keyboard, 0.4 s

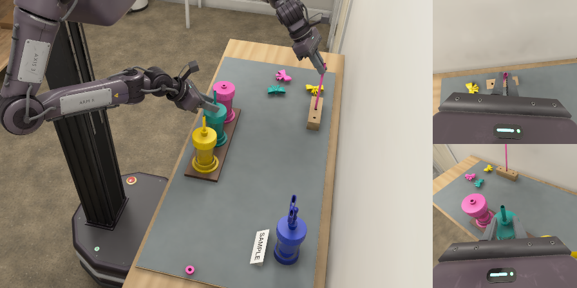R -8 852 1018, 71 64 30, 40 -1 -92, 33. L 338 812 1148, 56 79 -27, -44 0 -90, 7. Base. Camera 1823, 0 71 71, 100 -1 0

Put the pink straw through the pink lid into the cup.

R> x1 L> a52 r71 s1 i1 e11 j1 x6
